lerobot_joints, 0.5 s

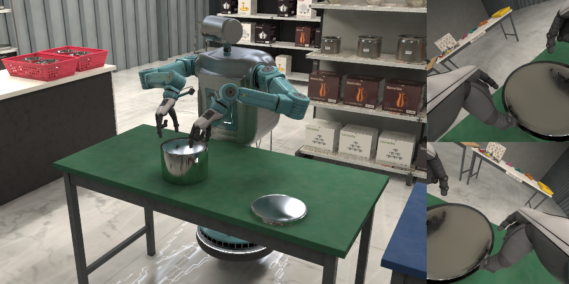R joints 97 3 -79 83 50 -81 83, 578 92 172, 0 23 -97, 100 0 0, 50, tips 15 3 125, 15 91 125, 6 44 74. L joints 83 60 -61 106 67 -70 49, 577 266 172, 0 -23 -97, -100 0 0, 49, tips 15 -3 125, 15 -91 126, 6 -44 74. Torso joints 233. Base. Camera 1754 1401 803, -69 -63 -36, -67 74 -1
{"right_j1.pos": 96.6, "right_j2.pos": 3.5, "right_j3.pos": -79.0, "right_j4.pos": 83.2, "right_j5.pos": 49.8, "right_j6.pos": -81.0, "right_j7.pos": 82.8, "right_grip.pos": 52, "right_thumb_x.pos": 14.9, "right_thumb_y.pos": 2.6, "right_thumb_z.pos": 124.5, "right_index_x.pos": 15.1, "right_index_y.pos": 90.9, "right_index_z.pos": 124.8, "right_middle_x.pos": 6.3, "right_middle_y.pos": 43.6, "right_middle_z.pos": 74.4, "left_j1.pos": 82.8, "left_j2.pos": 60.1, "left_j3.pos": -61.1, "left_j4.pos": 106.4, "left_j5.pos": 67.4, "left_j6.pos": -69.7, "left_j7.pos": 48.8, "left_grip.pos": 51, "left_thumb_x.pos": 15.1, "left_thumb_y.pos": -3.1, "left_thumb_z.pos": 124.8, "left_index_x.pos": 15.3, "left_index_y.pos": -90.5, "left_index_z.pos": 125.6, "left_middle_x.pos": 6.3, "left_middle_y.pos": -43.7, "left_middle_z.pos": 74.0, "t1.pos": 233.1, "forward.pos": 0.0, "left.pos": 0.0, "turn_left.pos": 0.0}

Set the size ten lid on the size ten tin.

{"right_j1.pos": 96.6, "right_j2.pos": 3.2, "right_j3.pos": -79.1, "right_j4.pos": 82.8, "right_j5.pos": 49.8, "right_j6.pos": -81.0, "right_j7.pos": 82.8, "right_grip.pos": 51, "right_thumb_x.pos": 15.0, "right_thumb_y.pos": 3.4, "right_thumb_z.pos": 124.5, "right_index_x.pos": 15.1, "right_index_y.pos": 90.7, "right_index_z.pos": 125.8, "right_middle_x.pos": 6.3, "right_middle_y.pos": 43.5, "right_middle_z.pos": 74.9, "left_j1.pos": 82.7, "left_j2.pos": 60.2, "left_j3.pos": -61.1, "left_j4.pos": 106.4, "left_j5.pos": 67.5, "left_j6.pos": -69.5, "left_j7.pos": 48.6, "left_grip.pos": 51, "left_thumb_x.pos": 15.2, "left_thumb_y.pos": -3.1, "left_thumb_z.pos": 124.8, "left_index_x.pos": 15.3, "left_index_y.pos": -90.3, "left_index_z.pos": 125.6, "left_middle_x.pos": 6.3, "left_middle_y.pos": -44.4, "left_middle_z.pos": 74.4, "t1.pos": 233.3, "forward.pos": -3.8, "left.pos": 30.6, "turn_left.pos": 0.8}
